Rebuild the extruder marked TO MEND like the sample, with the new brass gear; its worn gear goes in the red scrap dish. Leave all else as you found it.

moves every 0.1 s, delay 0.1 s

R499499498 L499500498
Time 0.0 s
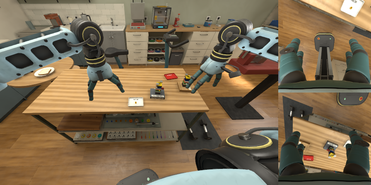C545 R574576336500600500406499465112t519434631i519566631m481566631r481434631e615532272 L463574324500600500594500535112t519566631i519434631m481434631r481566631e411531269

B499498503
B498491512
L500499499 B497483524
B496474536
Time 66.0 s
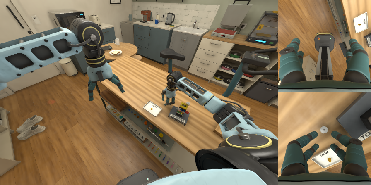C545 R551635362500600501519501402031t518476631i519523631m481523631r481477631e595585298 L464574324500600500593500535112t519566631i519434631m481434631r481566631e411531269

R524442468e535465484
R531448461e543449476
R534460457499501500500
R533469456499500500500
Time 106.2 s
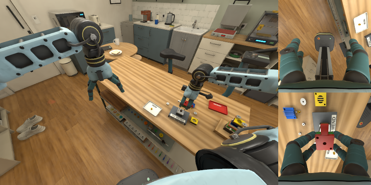C545 R569613339500600500444500417037t518474631i519527631m481527631r481474631e614536280 L463574324500600500593500535112t519566631i519434631m481434631r481566631e411530269

R525493498
R541505498
R554513498
R562521498
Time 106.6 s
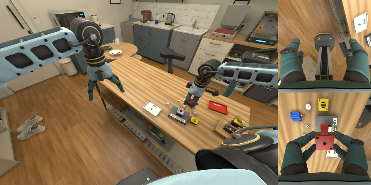C545 R578611339500600500444500417037t518474631i519527631m481527631r481474631e614530275 L463574324500600500593500535112t519566631i519434631m481434631r481566631e411530269

R564527497
R563534497500500499500
R558540498
R552547498
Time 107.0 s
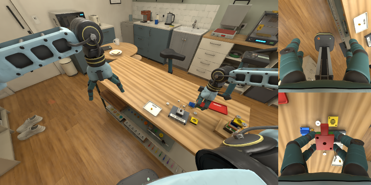C545 R598620339499600500444499417037t518474631i519527631m481527631r481474631e614530273 L463574324500600500593500535112t519566631i519434631m481434631r481566631e411531269

R544553497
R533553497
R523549497500500499500
R513539498
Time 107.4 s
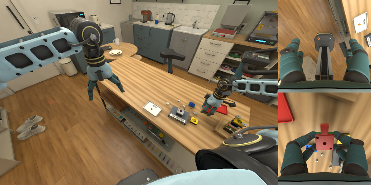C545 R612637339499600500444499417037t518474631i519527631m481527631r481474631e615538277 L463574324500600500593500535112t519566631i519434631m481434631r481566631e411530269

R506529498
R502521498
R500514498
R500508499
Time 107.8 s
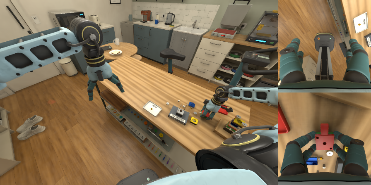C545 R614646339500600500444499417037t518474631i519527631m481527631r481474631e616543279 L463574324500600500593500535112t519566631i519434631m481434631r481566631e411530269

hold
hold
hold
Rt500506499i500490498m500489498r500511497
Rt500502499i500496499m500496499r500504499
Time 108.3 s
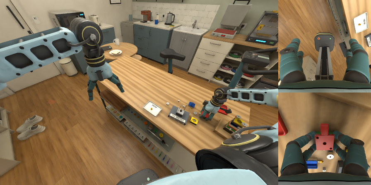C545 R614648339500600500444500417037t518474631i519527631m481527631r481474631e616544280 L463574324500600500593500535112t519566631i519434631m481434631r481566631e411531269

Rt500499500i500501500m500501500r500499500
Rt500497500i500503500m500503500r500497500
Rt500495500i500505500m500505500r500495500
Rt500493500i500506500m500506500r500493500
Rt500496500r500495500
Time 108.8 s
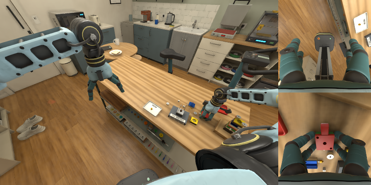C545 R614648339500600500444500417047t518468631i519532631m481532631r481469631e616544279 L463574324500600500593500535112t519566631i519434631m481434631r481566631e411530269

Ri500502500m500502500
Ri500501500m500501500
hold
R499498498
R499490498
R499479499
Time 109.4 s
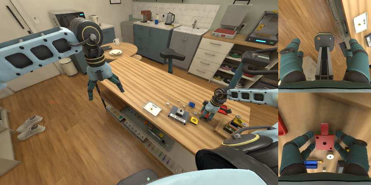C545 R614647339500600500444500417051t518466631i519534631m481534631r481466631e616544279 L463574324500600500593500535112t519566631i519434631m481434631r481566631e411530269

R499464499
R497451499500499500500t500506500i500494500m500494500r500506500
R487445499500497500500t500512500i500488500m500488500r500512500
R475445500500495500500t500512500i500488500m500488500r500512500
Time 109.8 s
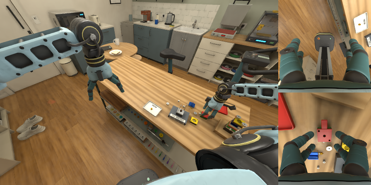C545 R613634339500600500445500417041t518472631i519529631m481529631r481471631e615535276 L463574324500600500593500535112t519566631i519434631m481434631r481566631e411531269

R461451500500492500500t500501500i500498500m500498500r500502500
R451457501500490500500t500504499i500492498m500492498r500508498
R444465501500489500500t500501500i500498500m500498500r500502500e499495499
R439471501500488500500t500506499i500492498m500492498r500508498
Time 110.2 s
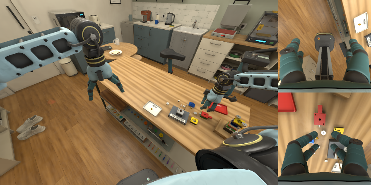C545 R599620340500600500453501412027t518478630i519521630m481521630r481479630e614529273 L463574324500600500593500536112t519566631i519434631m481434631r481566631e411531269

R436477501500487501500t500502501i500498501m500499501r500502501
R435481501500487501500t500502500i500496499m500496499r500504499
R436485501500487501500t500498501i500502501m500502501r500498501
R440488500500488500500t500500501i500501501m500501501r500499501
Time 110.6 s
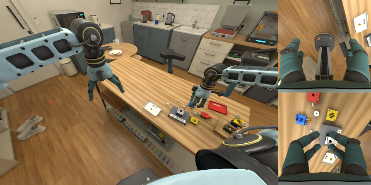C545 R579614340500600500466500406021t518480631i519518630m481518630r481482630e614533277 L463574324500600500593500535112t519566631i519434631m481434631r481566631e411531269

R450492500501490501500
R463496500501493501500t500501500
R477498500
hold
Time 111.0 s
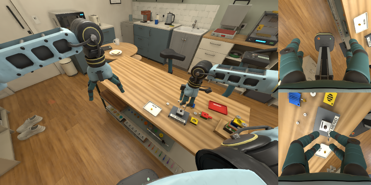C545 R566612340500600500475500403022t518481631i519519631m481520631r481480631e615544283 L463574324500600500593500535112t519566631i519434631m481434631r481566631e411531269

R495499499500499500500
hold
hold
hold
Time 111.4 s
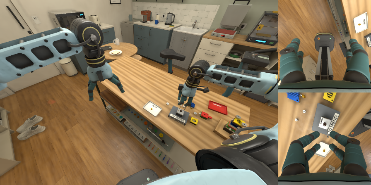C545 R564612341500600500476500403022t518481631i519519631m481520631r481481631e614547284 L463574324500600500593500535112t519566631i519434631m481434631r481566631e411531269

R501509498
R501520498
R501534498
R500542498
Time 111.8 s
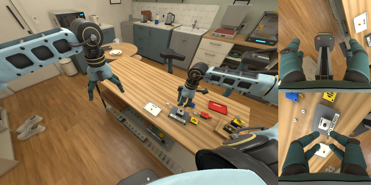C545 R565618341500600500476500403022t518481631i519519631m481520631r481481631e614548284 L463574324500600500593500535112t519566631i519434631m481434631r481566631e411531269

R500543498
R499537498
R499527498
R499519498
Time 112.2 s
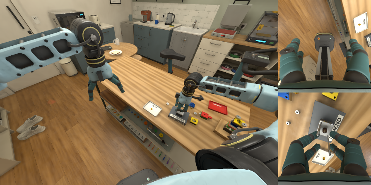C545 R565630340500600500476500403022t518481631i519519631m481520631r481481631e614556285 L463574324500600500593500535112t519566631i519434631m481434631r481566631e411531269

R499511498
hold
hold
Rt500505500i500495500m500495500r500506500
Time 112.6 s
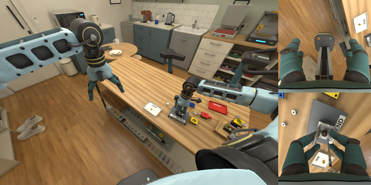C545 R565633340500600500476500403022t518481631i519519631m481520631r481481631e614558285 L463574324500600500593500536112t519566631i519434631m481434631r481566631e411531269

hold
Rt500505500i500495500m500495500r500506500
Rr500502500
Rt500504499i500494498m500494498r500506498
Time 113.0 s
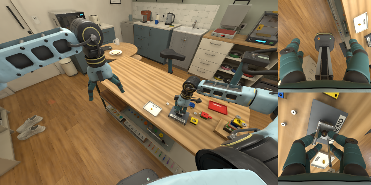C545 R565633340500600500476500403012t518486631i519514631m481515631r481486631e614558285 L463574324500600500593500535112t519566631i519434631m481434631r481566631e411531269

Rt500502500i500497500m500497500r500502500
R500497499t500503499i500495498m500496498r500505498
R500489499t500506498i500491497m500493497r500508497
R500478499t500508497i500488495m500489496r500512495
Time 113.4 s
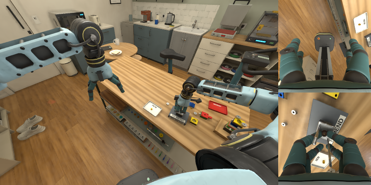C545 R565632340500600500476500403008t518488631i519512631m481509629r481492630e614557285 L463574324500600500593500535112t519566631i519434631m481434631r481566631e411531269

R500468498t500508497r500509496
R500460498t500508497i500488495r500507497
R501456498t500507497i500489496m500495498r500506498
R504455499t500506498i500491497m500496499r500504499
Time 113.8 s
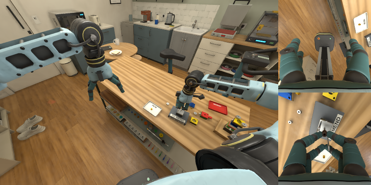C545 R565621340500600500476500403007t518489631i519512631m481507629r481494629e614550284 L463574324500600500593500535112t519566631i519434631m481434631r481566631e411531269

R515459501t500505498i500492497m500498499r500503499
R529465504t500504498i500493497m500499499r500502499
R546477507500501500500t500503499i500494498m500500499r500501500
R558488509500502500500t500502499i500495498m500501500r500499500
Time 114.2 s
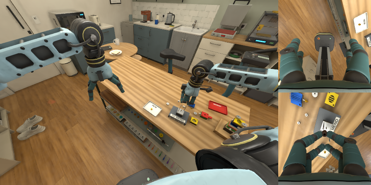C545 R572610342500600500476500403007t518488631i519512631m481508629r481494629e614537280 L463574324500600500593500535112t519566631i519434631m481434631r481566631e411531269

R566499510500503500500t500504499i500493498m500498500r500502499
R569506511i500492497m500497499
R569512511500502500500t500506498i500491496m500495498r500504498
R569517510500502499500t500505498i500492497m500497499
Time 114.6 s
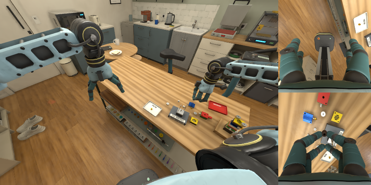C545 R593611346499600500473500404007t518488631i519511631m481507629r481494629e614532276 L463574324500600500593500535112t519566631i519434631m481434631r481566631e411531269

R568521510500502499500i500494497m500498499r500502499
R567524510500502499500t500504499i500495498m500499500r500501500
R566527510500502499500
R565530509i500494498
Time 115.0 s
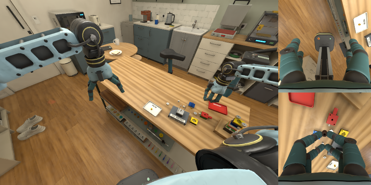C545 R615618350498600500471499404008t518488631i519512631m481508629r481494630e615537278 L463574324500600500593500535112t519566631i519434631m481434631r481566631e411531269

R563533509500502498500
R561536509t500503499i500496499m500501500r500499500
R558540509501502498500t500502499i500497499
R554545506t500501499m500502500r500498500
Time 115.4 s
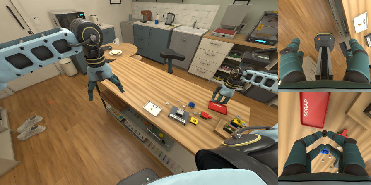C545 R635628354499600500470500405008t518488631i519512631m481509630r481493630e615551283 L463574324500600500593500535112t519566631i519434631m481434631r481566631e411531269

R542545503500502499500i500497499m500502501
R529543501t500502499i500496498m500501500r500500501
R515536499t500505498i500492496m500495498r500505498
R506528498t500508497i500487495m500491496r500509496
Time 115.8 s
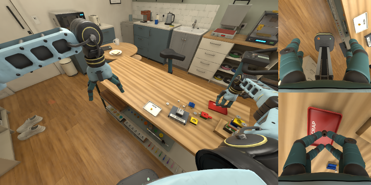C545 R647641356499600501468501405008t518488631i519512631m481509630r481493630e608568291 L463574324500600500593500535112t519566631i519434631m481434631r481566631e410531269

R500520498r500509496
R499513498t500508497m500493497
R498507498r500506497
R498503498i500489496m500494498
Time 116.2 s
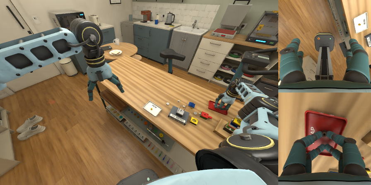C545 R648647356500600500468500405006t518488630i519511631m481507629r481495629e605572295 L463574324500600500593500535112t519566631i519434631m481434631r481566631e411531269

Rt500507498i500490496m500495498r500505498
Rt500506498i500491496m500496498r500504498
hold
Rt500505498i500493497m500497499r500502499
Rt500503499i500495498m500498499
Rt500501500i500498500m500499500r500501500
Rt500499500i500501500m500501500r500499500
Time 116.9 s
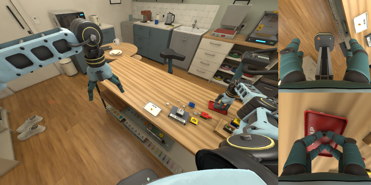C545 R648647356500600500468500405007t518488631i519512631m481507629r481494629e605572295 L463574324500600500593500535112t519566631i519434631m481434631r481566631e411531269

Rt500497500i500503500m500503500r500497500
Rt500495500i500505500m500505500r500495500
Rt500492500i500508500m500508501r500490501
Rt500492500i500508500m500508501r500490501
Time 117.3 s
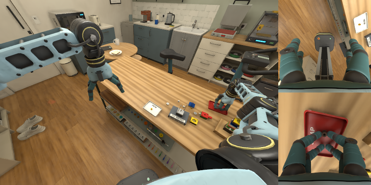C545 R648647356500600500468500405014t518485631i519515631m481511629r481490629e605572295 L463574324500600500593500535112t519566631i519434631m481434631r481566631e411531269

Rt500493500i500507500m500506501r500492501
Ri500505500m500504501
hold
R499497498t500503499i500495499m500496499r500504499
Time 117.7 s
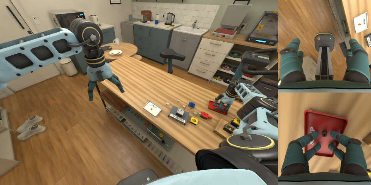C545 R648647356500600500468500405029t518477631i519522631m481518631r481481631e605572295 L463574324500600500593500535112t519566631i519434631m481434631r481566631e411531269

R499488498t500508498i500488497m500491497r500510497
R497476498500501500500t500510498i500485496m500488496r500512496
R486465498500502500500
R472460498500504500500t500497502i500507503m500509503r500491503
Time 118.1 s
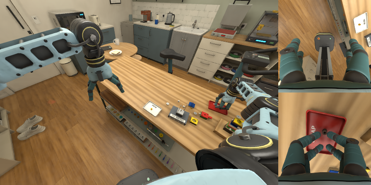C545 R647642356500600500467500406007t518486629i519510627m481508627r481492627e608569291 L463574324500600500593500535112t519566631i519434631m481434631r481566631e411531269

R453462498500506500500
R438468498500508501500r500490503
R428476497500509501500i500504501
R424482496499510501500
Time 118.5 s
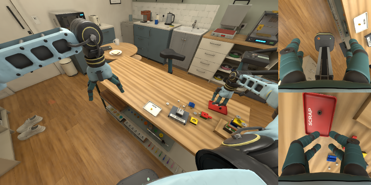C545 R631631357501600501460501408022t518481631i519519631m481519631r481481631e614553284 L463574324500600500593500535112t519566631i519434631m481434631r481566631e411531269

R422486496499510502500
R422488497500511502500
R422490498500511502500
R422492499500511501500
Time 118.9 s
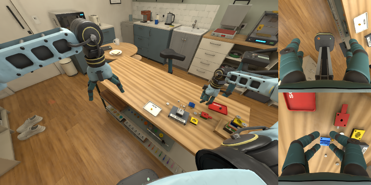C545 R606628356501600500450500414022t518481631i519519631m481519631r481481631e615549283 L463574324500600500593500536112t519566631i519434631m481434631r481566631e411531269

R422494500500511501500
R423496500501511501500
R423498500501511501500e487546518
R423499500501511501500
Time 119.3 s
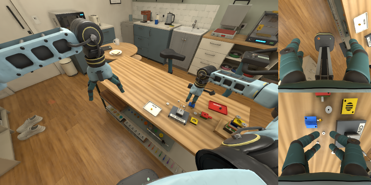C545 R582627356500600499440500420022t518481631i519519631m481520631r481481631e613560287 L463574324500600500593500535112t519566631i519434631m481434631r481566631e411531269

R422501500501510501500
R422503500500510500500
R423505500500510500500
R423507500500510500500
